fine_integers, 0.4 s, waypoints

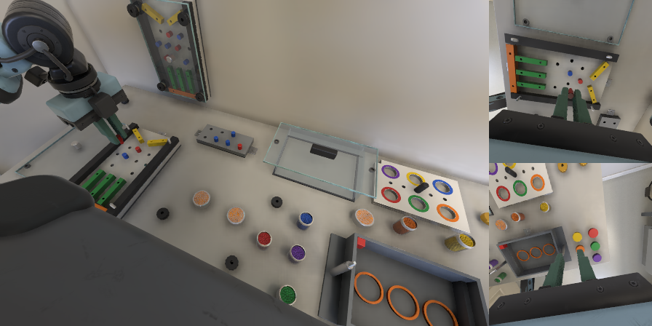R 373 -367 182, 0 0 -100, 0 -100 0, 26. L 386 423 103, 1 0 -100, 100 -4 1, 11. Base. Camera 209 30 430, 55 24 -80, 40 -91 0
37258,-36654,18212,-31409,-1,-60,2588,38608,42340,10260,22641,21725,146,1083,0,0,0

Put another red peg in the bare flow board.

37236,-36673,18220,-31416,3,2,2588,34738,45661,6260,22009,22364,87,683,37,6,8
